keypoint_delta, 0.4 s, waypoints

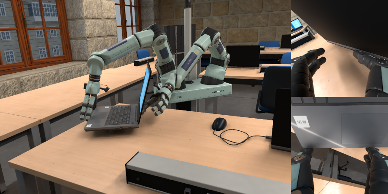R -328 420 1234, -24 97 -2, -5 -3 -100, 152, tips 0 -92 177, 15 90 179, -15 90 178. L -3 412 1171, -58 40 -71, -66 27 70, 85, tips 0 53 176, 15 -54 178, -15 -54 178. Camera 475, -1 27 96, 100 5 0

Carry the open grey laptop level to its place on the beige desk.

R574515495497503493518498493t500498499i500505497m500500500 L539507502470497521526488474t500536496i500500500m500500500
